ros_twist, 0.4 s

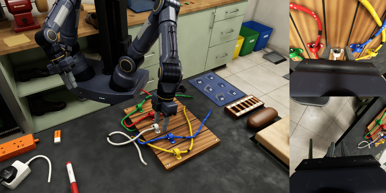R 357 44 971, 12 40 -91, -16 91 38, 20. L 379 466 897, 23 -5 -97, 63 77 11, 44. Camera 979 638 1558, -72 -28 -64, -36 93 -1

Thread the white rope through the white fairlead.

right_twist: {linear: {x: 0.000, y: 0.000, z: 0.000}, angular: {x: 0.00, y: 0.00, z: 0.00}}
right_gripper: {position: 0.020}
left_twist: {linear: {x: 0.000, y: -0.001, z: -0.003}, angular: {x: 0.00, y: 0.00, z: 0.00}}
left_gripper: {position: 0.044}
